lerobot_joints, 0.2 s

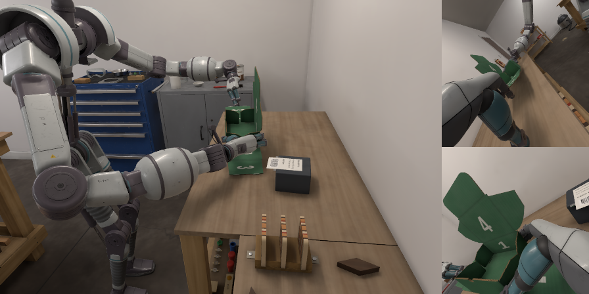R joints 33 45 -43 99 111 -17 17, 668 -84 79, 1 97 -25, 100 -2 0, 119, tips 23 -17 149, 30 136 148, 5 136 152. L joints 47 55 -38 79 119 -71 -99, 680 348 70, 26 -34 -90, 10 94 -33, 66, tips 21 2 154, 22 -114 157, 9 -54 92. Torso joints 552. Base. Camera 584 -1106 559, -1 89 -45, 100 -2 -6
{"right_j1.pos": 32.9, "right_j2.pos": 45.4, "right_j3.pos": -42.6, "right_j4.pos": 98.9, "right_j5.pos": 110.5, "right_j6.pos": -17.4, "right_j7.pos": 16.7, "right_grip.pos": 100, "right_thumb_x.pos": 22.6, "right_thumb_y.pos": -17.5, "right_thumb_z.pos": 149.0, "right_index_x.pos": 29.6, "right_index_y.pos": 136.4, "right_index_z.pos": 148.5, "right_middle_x.pos": 5.3, "right_middle_y.pos": 135.9, "right_middle_z.pos": 151.8, "left_j1.pos": 47.2, "left_j2.pos": 54.7, "left_j3.pos": -37.8, "left_j4.pos": 79.4, "left_j5.pos": 119.0, "left_j6.pos": -71.3, "left_j7.pos": -98.5, "left_grip.pos": 56, "left_thumb_x.pos": 21.3, "left_thumb_y.pos": 2.3, "left_thumb_z.pos": 154.0, "left_index_x.pos": 21.9, "left_index_y.pos": -114.5, "left_index_z.pos": 156.8, "left_middle_x.pos": 8.7, "left_middle_y.pos": -54.3, "left_middle_z.pos": 91.8, "t1.pos": 551.8, "forward.pos": 0.0, "left.pos": 0.0, "turn_left.pos": 0.0}

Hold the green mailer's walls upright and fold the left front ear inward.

{"right_j1.pos": 29.8, "right_j2.pos": 42.8, "right_j3.pos": -37.6, "right_j4.pos": 98.2, "right_j5.pos": 114.7, "right_j6.pos": -20.0, "right_j7.pos": 12.0, "right_grip.pos": 99, "right_thumb_x.pos": 22.3, "right_thumb_y.pos": 0.7, "right_thumb_z.pos": 152.6, "right_index_x.pos": 29.6, "right_index_y.pos": 124.8, "right_index_z.pos": 152.7, "right_middle_x.pos": 6.1, "right_middle_y.pos": 124.4, "right_middle_z.pos": 153.7, "left_j1.pos": 47.2, "left_j2.pos": 54.6, "left_j3.pos": -37.9, "left_j4.pos": 79.4, "left_j5.pos": 118.9, "left_j6.pos": -71.3, "left_j7.pos": -98.5, "left_grip.pos": 60, "left_thumb_x.pos": 21.4, "left_thumb_y.pos": 5.9, "left_thumb_z.pos": 153.4, "left_index_x.pos": 21.0, "left_index_y.pos": -122.3, "left_index_z.pos": 154.4, "left_middle_x.pos": 8.7, "left_middle_y.pos": -54.5, "left_middle_z.pos": 92.7, "t1.pos": 551.9, "forward.pos": -0.1, "left.pos": 0.0, "turn_left.pos": 0.0}
